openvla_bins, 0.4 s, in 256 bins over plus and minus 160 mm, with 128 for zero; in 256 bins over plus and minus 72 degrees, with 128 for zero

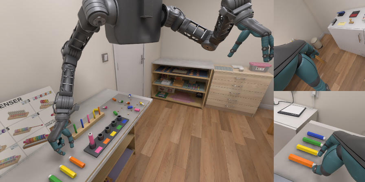R -330 275 584, 36 90 25, -43 40 -81, 16, tips 15 25 125, 15 69 126, 6 44 74, -10 41 66. L 437 -138 488, 1 90 43, -56 -35 75, 96, tips 15 12 123, 21 -106 124, 4 -106 125, -13 -107 122. Base. Camera 570, -1 -90 -43

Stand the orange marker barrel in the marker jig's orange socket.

138 139 126 128 129 128 43 128 128 128 128 128 128 128 128 128 128 128 128 128 128 128 128 128 128 255 128 128 128 128 128 128 128 128 128 128 128 128 128 128 128
